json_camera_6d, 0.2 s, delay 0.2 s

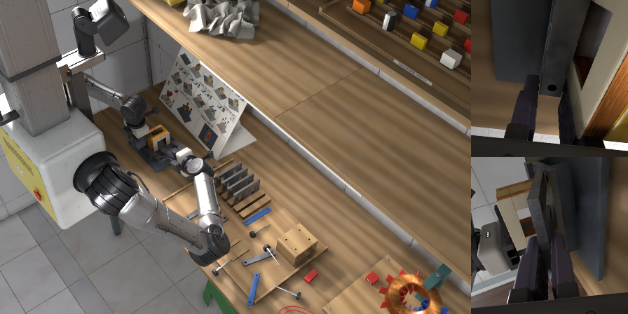R -227 -11 1988, -62 -35 70, 17 82 55, 8. L -362 -56 2042, -4 66 75, 63 59 -50, 23. Base. Camera 1544, 3 -67 -74
{"right": {"position": [-0.227, -0.011, 1.988], "rotation": [0.766, -0.461, 0.447, 0.170, 0.817, 0.551], "gripper": 0.008}, "left": {"position": [-0.362, -0.056, 2.042], "rotation": [0.775, -0.453, 0.440, 0.631, 0.594, -0.499], "gripper": 0.023}, "base": [0.000, 0.000, 0.000]}

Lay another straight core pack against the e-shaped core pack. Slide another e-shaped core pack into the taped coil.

{"right": {"position": [-0.226, -0.012, 1.987], "rotation": [0.766, -0.461, 0.447, 0.167, 0.815, 0.554], "gripper": 0.000}, "left": {"position": [-0.362, -0.060, 2.037], "rotation": [0.775, -0.452, 0.442, 0.631, 0.589, -0.505], "gripper": 0.033}, "base": [0.000, 0.000, 0.000]}
